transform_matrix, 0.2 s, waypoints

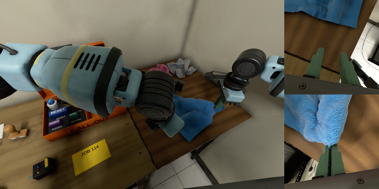R 478 -355 875, 0 0 -100, 96 -27 0, 2. L 380 -103 927, 16 -27 -95, -86 -52 0, 30. Base. Head -6 49. Camera 192 -8 1307, 66 -7 -75, -10 -100 0
right matrix: 0.274 0.962 0.001 0.478 0.962 -0.274 -0.003 -0.355 -0.003 0.002 -1.000 0.875; gripper: 0.002
left matrix: 0.493 -0.855 0.158 0.380 -0.813 -0.518 -0.265 -0.103 0.309 0.002 -0.951 0.927; gripper: 0.030
base: 0.000 0.000 0.000
head: -0.099 0.849

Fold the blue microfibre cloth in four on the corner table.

right matrix: 0.273 0.962 0.002 0.478 0.962 -0.273 -0.002 -0.355 -0.002 0.002 -1.000 0.875; gripper: 0.003
left matrix: 0.481 -0.860 0.171 0.383 -0.811 -0.510 -0.285 -0.143 0.332 -0.002 -0.943 0.907
